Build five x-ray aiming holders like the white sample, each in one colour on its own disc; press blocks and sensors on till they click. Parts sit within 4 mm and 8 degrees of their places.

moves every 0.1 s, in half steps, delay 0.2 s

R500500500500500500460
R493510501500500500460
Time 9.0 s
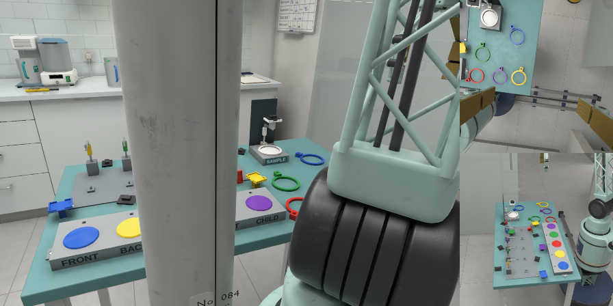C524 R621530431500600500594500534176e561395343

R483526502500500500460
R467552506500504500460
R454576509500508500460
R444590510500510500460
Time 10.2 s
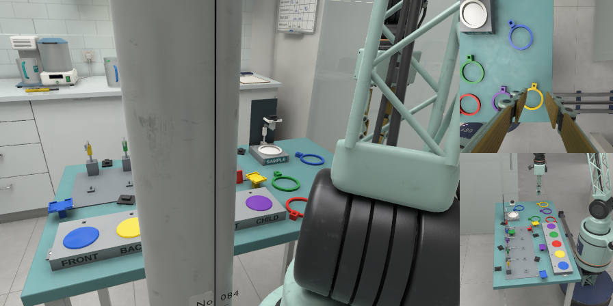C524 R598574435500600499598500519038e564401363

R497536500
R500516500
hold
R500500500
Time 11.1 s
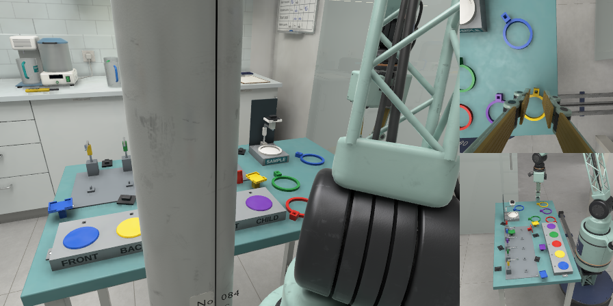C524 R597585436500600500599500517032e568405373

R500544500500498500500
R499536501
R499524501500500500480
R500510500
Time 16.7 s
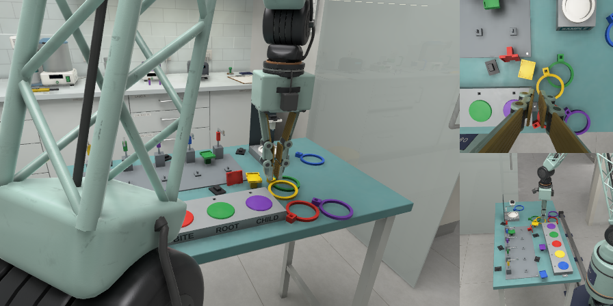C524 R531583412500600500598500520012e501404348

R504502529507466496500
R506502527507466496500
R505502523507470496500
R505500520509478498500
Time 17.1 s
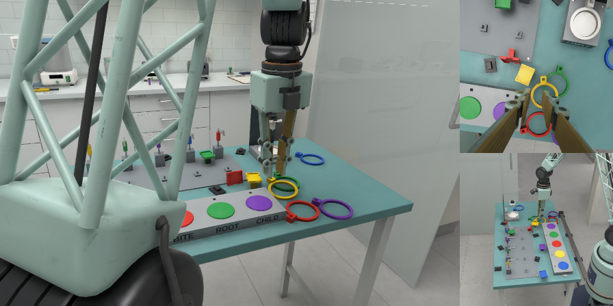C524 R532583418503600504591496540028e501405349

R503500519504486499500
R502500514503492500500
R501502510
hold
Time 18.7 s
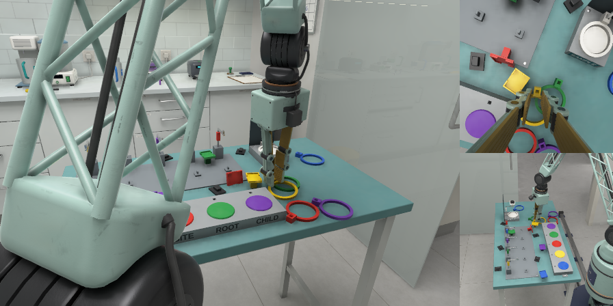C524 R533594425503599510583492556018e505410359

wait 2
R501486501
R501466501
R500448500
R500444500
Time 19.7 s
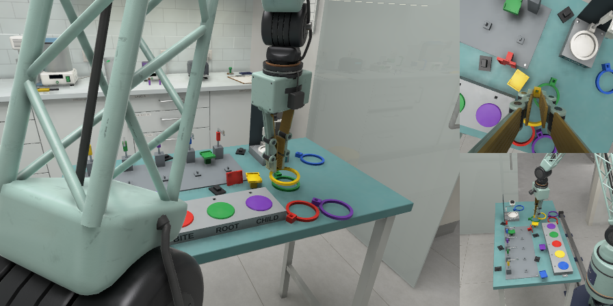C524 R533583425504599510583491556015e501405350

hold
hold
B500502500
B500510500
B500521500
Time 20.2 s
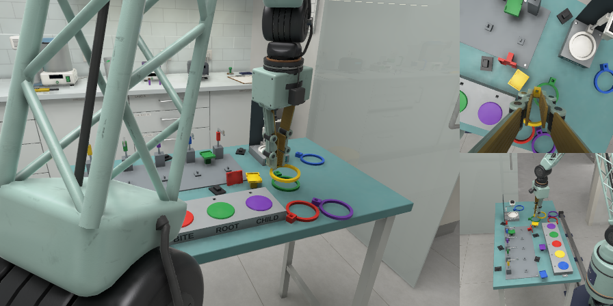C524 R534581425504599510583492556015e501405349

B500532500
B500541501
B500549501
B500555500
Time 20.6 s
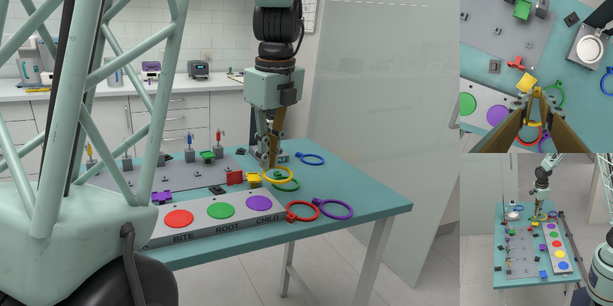C524 R526581422503600509583492556015e494405347

B501560500
B501563501
B500564501
B500562500
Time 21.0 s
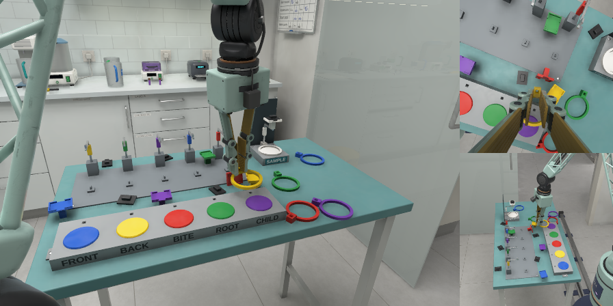C524 R504581415503599510582492556015e472405339

B500558500
B500553501
B501547501
B501539500
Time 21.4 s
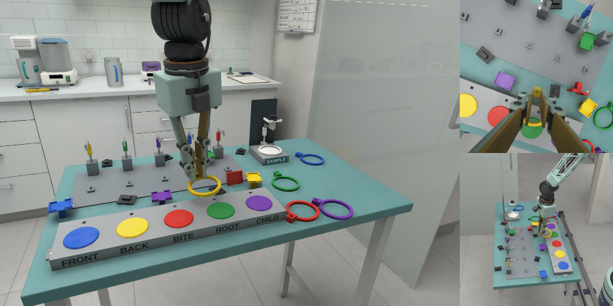C524 R479581405504599510582491556015e446405330

B500529500
R500500500500500503500 B500519500
hold
hold
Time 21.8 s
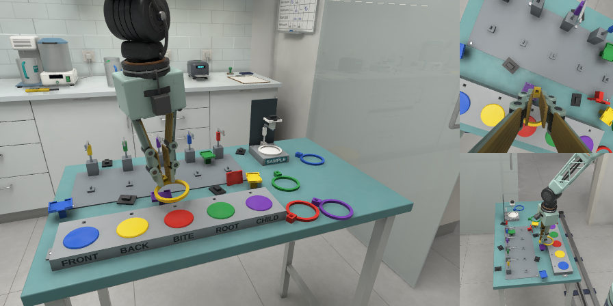C524 R462581400504599510582491556015e430405324

hold
hold
hold
hold
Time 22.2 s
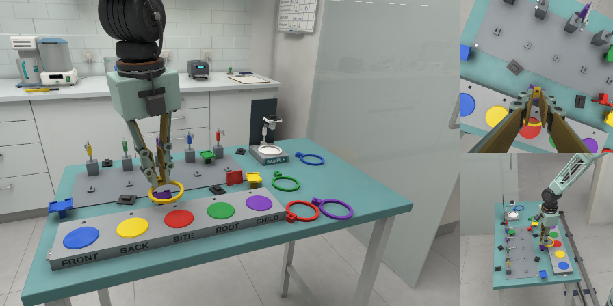C524 R461581399503599510582492556015e429405323

R489498483499504501500
R479496462496510501500
R467492440491520502500
R459494426487528504500
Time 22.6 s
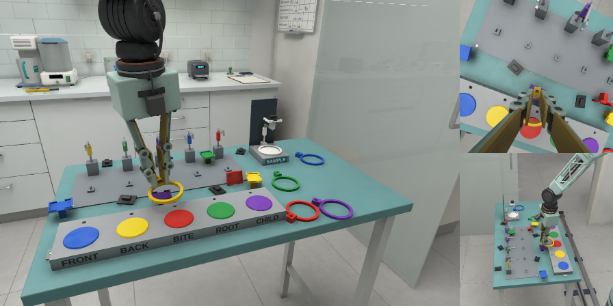C524 R460581398502600509583493555015e428405323

R461502430487528506500
R469510442487524506500
R480518464490514507500
R489518483
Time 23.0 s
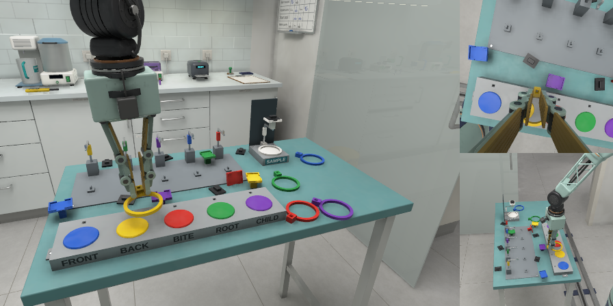C524 R452580384502600504592497540015e424401316

R497512494
hold
hold
hold
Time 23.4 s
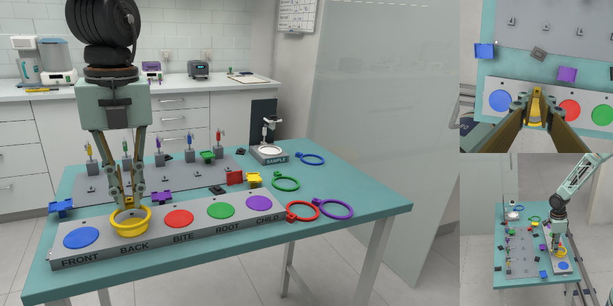C524 R449584379499600499594501534015e424402317

R500512500
R500524500
R500526500
R500518500
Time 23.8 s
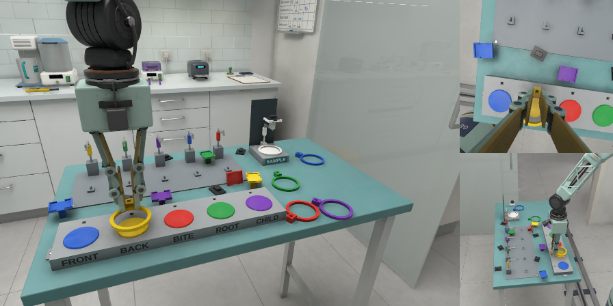C524 R449585379499600499594501534015e425402318

R500514500
R500510500
R500504500
hold
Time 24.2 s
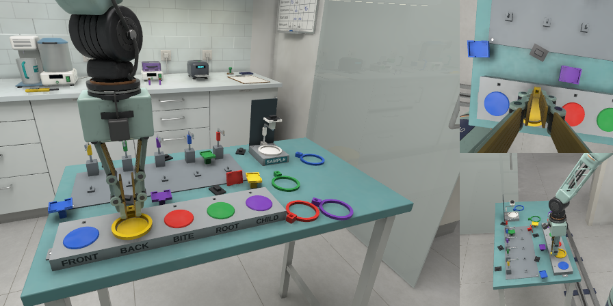C524 R449589379499600499594501534015e426404322

hold
hold
R500500500500500500511
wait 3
R500500500
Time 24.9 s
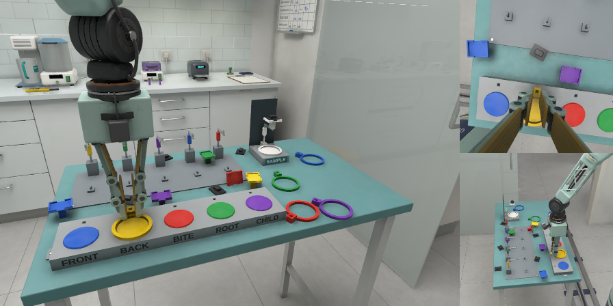C524 R449590379499600499594501534017e426404323

R501484501
R507468505500502500505
R527462518
R553470538
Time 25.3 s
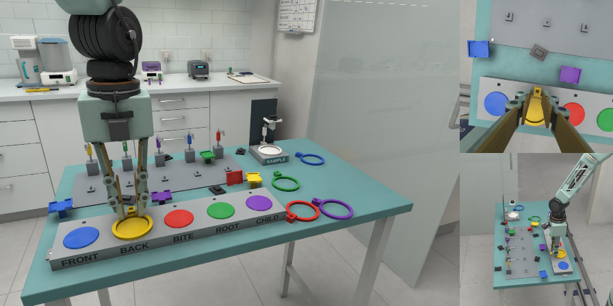C524 R449588379499600499594501534027e426404321

R574484551
R585496558
R588504561
R589506559
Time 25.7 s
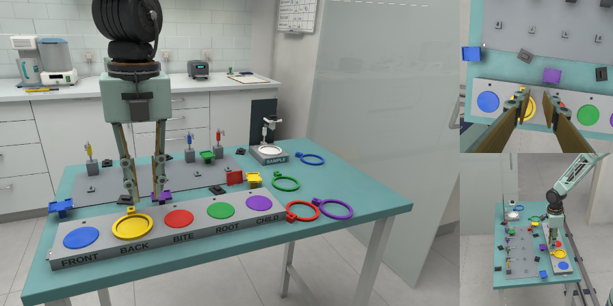C524 R459582386499600499594501534032e429404321

R589506559
R591508561
R589508562
R589508562
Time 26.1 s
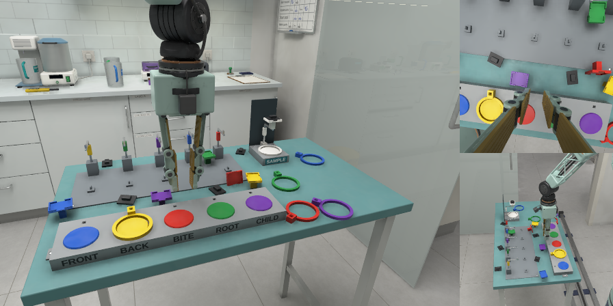C524 R478582399498600498594503533032e441411331

R589506559
R589506559
R588506561
R589508562
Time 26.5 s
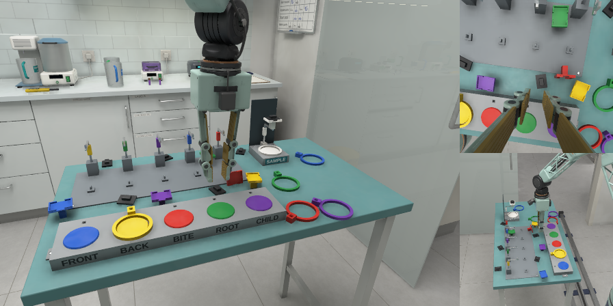C524 R497583412498600498594503534032e452419340

R589508562
R589508559
R587506559504502496500
R582506558
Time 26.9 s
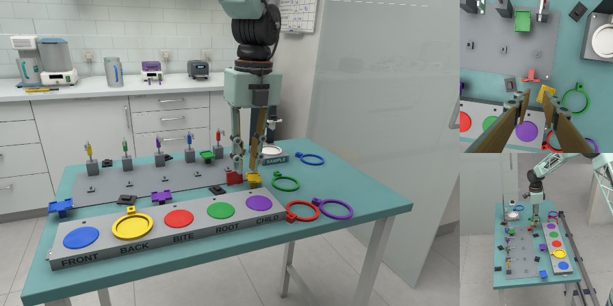C524 R516585425498600498594503534032e463430349

R571506549
R558506539
R538504527
R522504518
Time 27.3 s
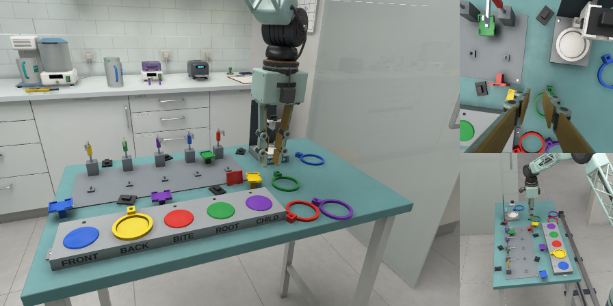C524 R533585436498600498594503533032e473441356

R510502508
hold
hold
hold
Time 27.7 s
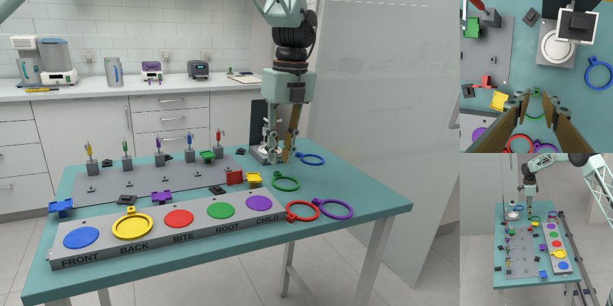C524 R539586440499600499594502533032e476445359

R499516501
R499532501500498500500
R499544501
R499540499
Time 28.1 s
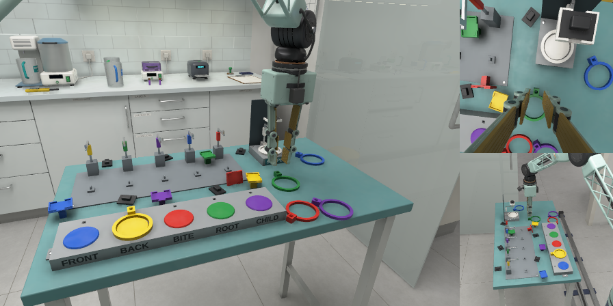C524 R539587440499600500594501533032e476445359

R500528500
R500518500500500500480
R500510500
hold
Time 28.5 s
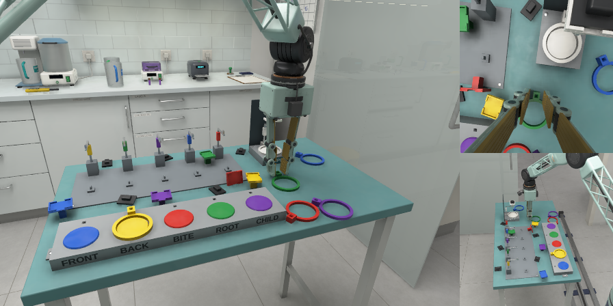C524 R539595440499600499594501534032e478449361

hold
hold
hold
hold
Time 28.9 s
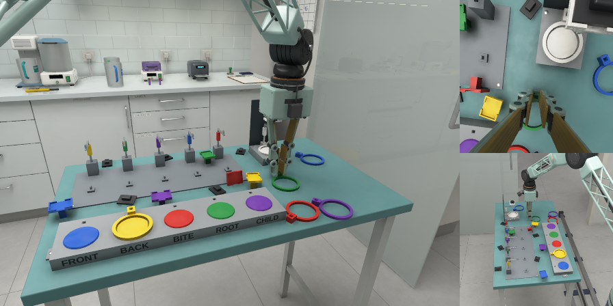C524 R539596440499600499594501534015e478449362

R499484499
R494464497
R480438481
R461428463
R442438445
R429464435
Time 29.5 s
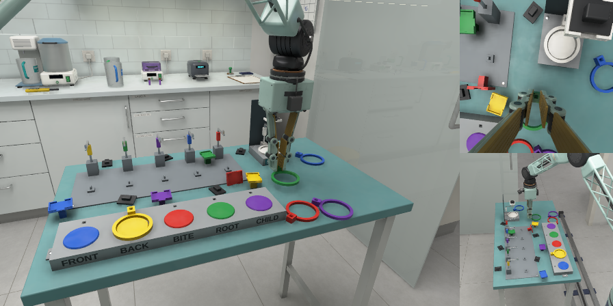C524 R537589439499600500594501534015e476444358

R422490430
R420498427
R421506426
R421510426
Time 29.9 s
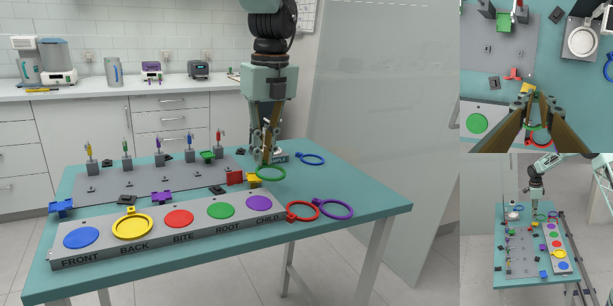C524 R523580426501600501594499534015e464429347

R423510427
R425510430
R435508440
R448508452496500501500
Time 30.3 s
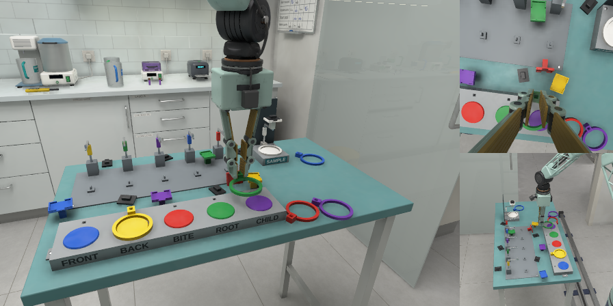C524 R506582410501600501594499534015e455419337

R465506467
R480504481
hold
R497500497
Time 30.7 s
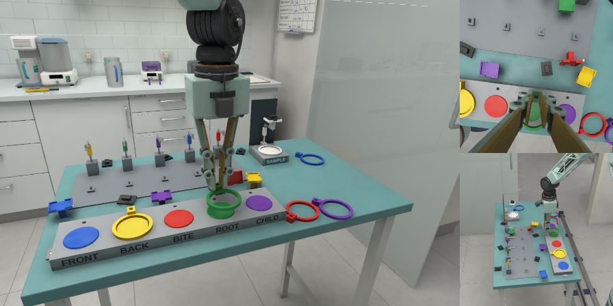C524 R494584399501600500594499534015e448413332

R500500500
hold
hold
hold
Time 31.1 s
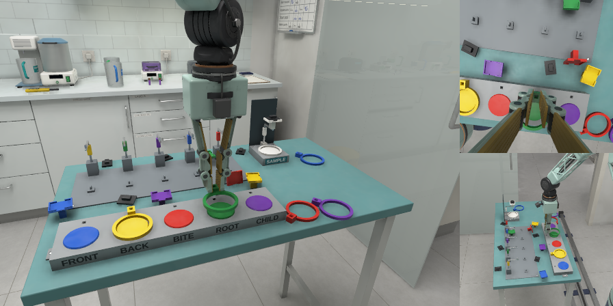C524 R493584398500600499594500534015e448413332

R500512500
R501522501
R500524503
R500518500
R500514500
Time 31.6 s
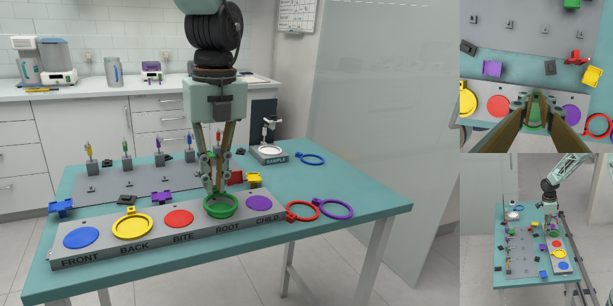C524 R494586398500600499594500534015e449414333

R500510500
R500504500
hold
hold
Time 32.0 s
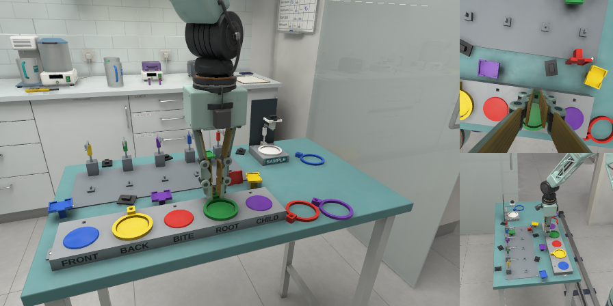C524 R493590398500600499594500534015e450416335

R500502500500500500510
hold
hold
hold
hold
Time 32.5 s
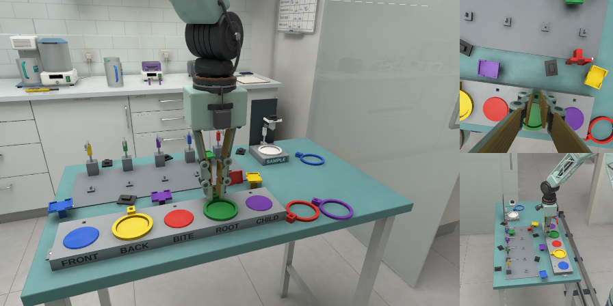C524 R494590398500600499594500534020e450416335

hold
R500492500
R500478500
R517466495501494501511
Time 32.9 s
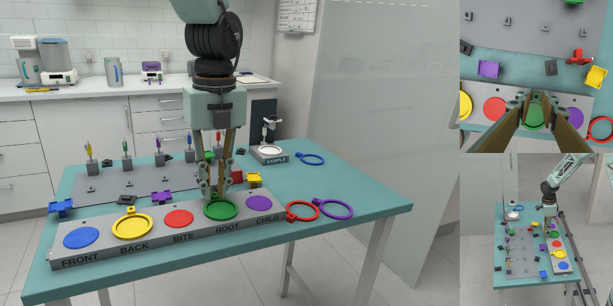C524 R493589398500600499594500534026e450416335

R544466489500488500500
R570476482499480501500
R589490479500474500500
R599504475500470500500
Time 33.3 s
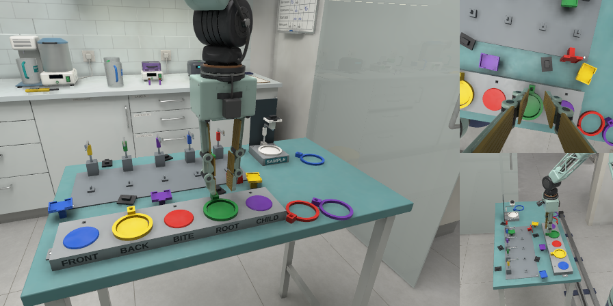C524 R500583397500600499592500539037e450414331

R599510475500470500500
R596512475499470499500
R593510474500472497500
R583508478500476497500
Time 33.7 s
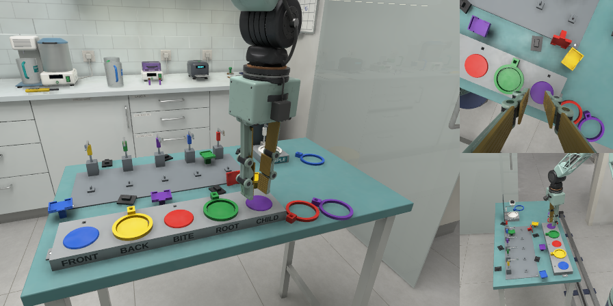C524 R520583392498600499581502559037e462417329

R570508482500482497500
R551506488
R533504492500498494500
R517500495
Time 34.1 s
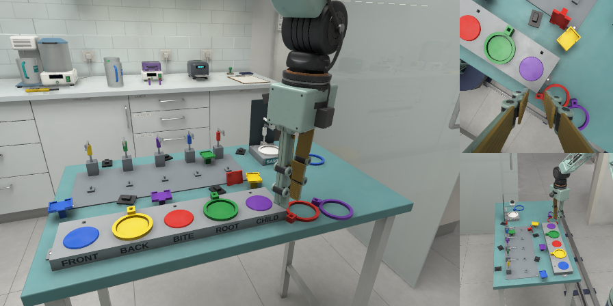C524 R537585387497600500570502571037e472422328

hold
hold
hold
R499518501500498500500
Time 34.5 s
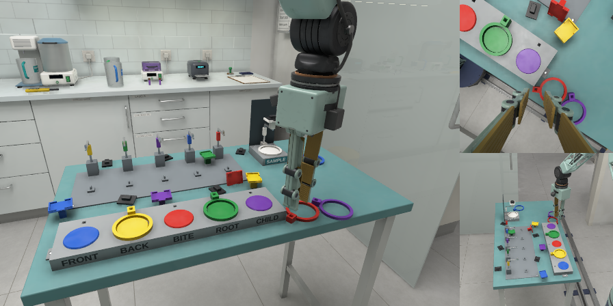C524 R540585386499600500570501571037e475423327

R500536500
R500546500
R499542499
R500530500
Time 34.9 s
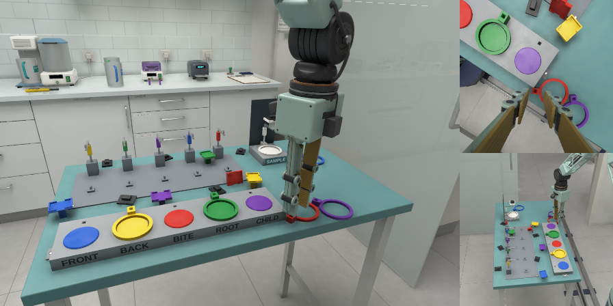C524 R540590386499600500570501572037e476424329

R500518500500500500480
R500508500
R500506500
hold
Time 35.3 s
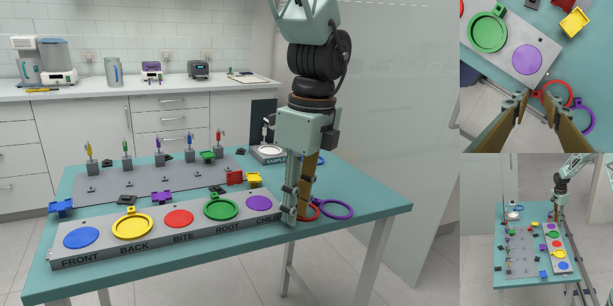C524 R540596386499600500570501572037e479427331

hold
hold
hold
hold
R500484500
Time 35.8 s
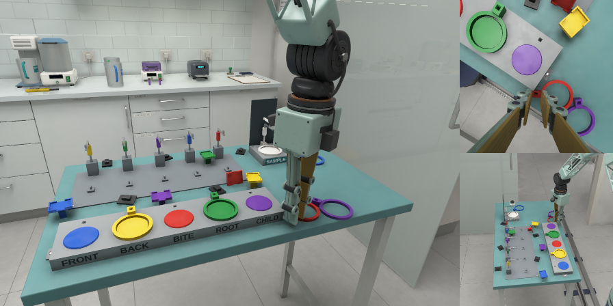C524 R540596386499600500570501572021e479427331

R500460500
R496434501500502500500
R487424501500506500500
R460438501500526500500
R436462501499548501500
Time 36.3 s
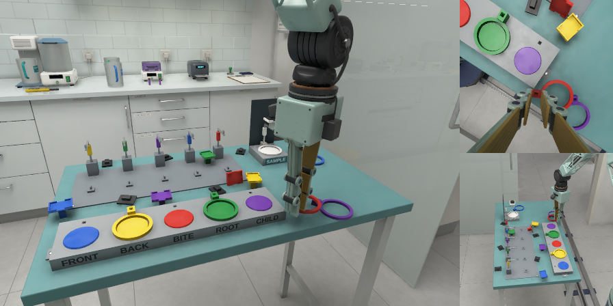C524 R540588386499600500570500571021e475424328

R425486504497562500500
R422496504499568501500
R423504505500570503500
R425506504500570503500
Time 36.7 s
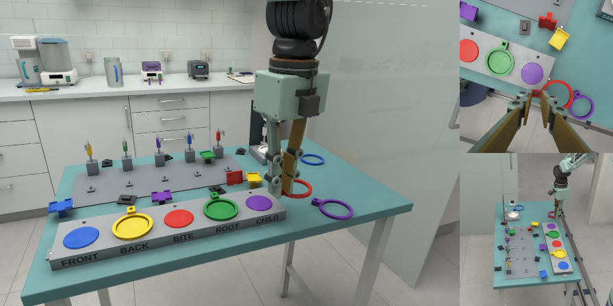C524 R528579387501600500588499547021e464416325

R425508504500572503500
R423506502500572503500
R423506502501572504500
R425506504501570504500
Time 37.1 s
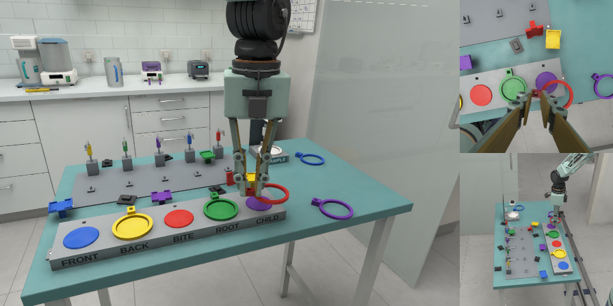C524 R512580388501600499600499495021e456413324

R425506504500570503500
R426506502500568503500
R428508504500568503500
R428506504501568501500
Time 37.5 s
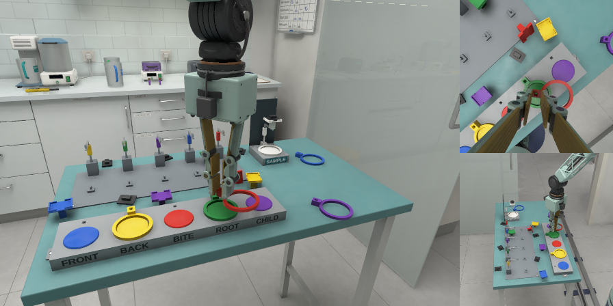C524 R495581388501600500583499445021e447410324

R426506502500562503500
R429504502500548503500
R438506503501530504500
R456504502501514504500
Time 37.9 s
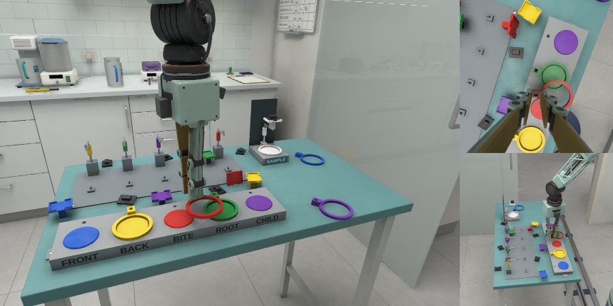C524 R480583389501600499547499412021e439408324

R476502500
hold
hold
R501500501
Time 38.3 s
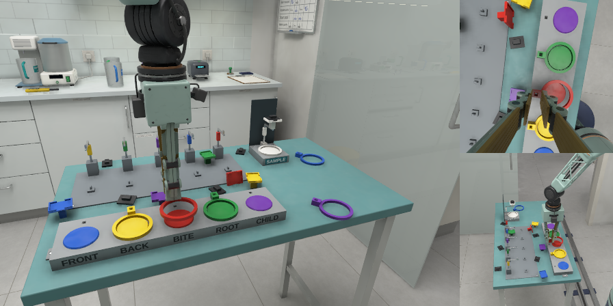C524 R470584389501600500534500406021e435407325

hold
hold
R500510500
R499522499
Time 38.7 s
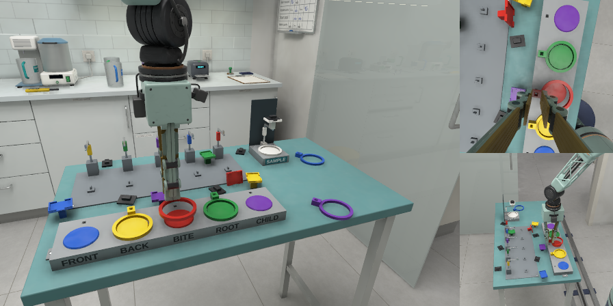C524 R470584389499600500534500406021e435407325

R500524500
R499518499
R499514499
R500512500
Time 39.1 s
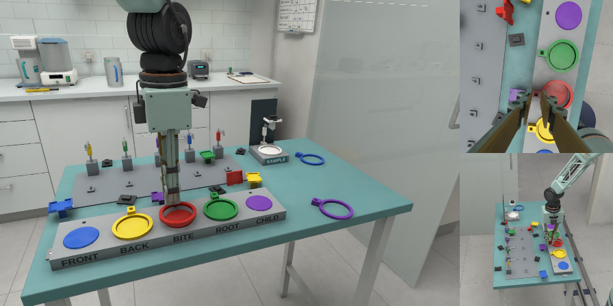C524 R469587389499600500534500406021e436408327

hold
hold
hold
R499500499500502500511
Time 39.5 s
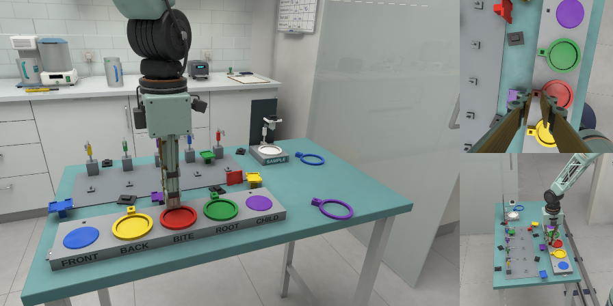C524 R469589389500600500534500406021e437409329

hold
R500500500500500500500
hold
R503490500
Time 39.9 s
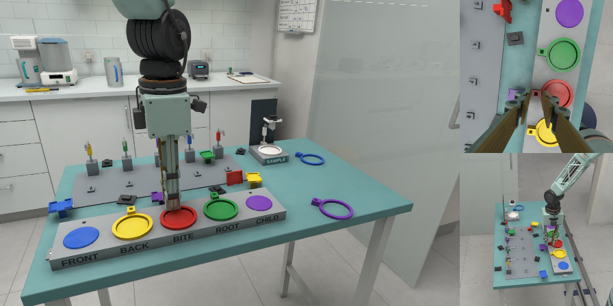C524 R469589389500600500534500406032e437409328

R503474500
R522462504500488500500
R556464511500470500500
R581478515499452501500
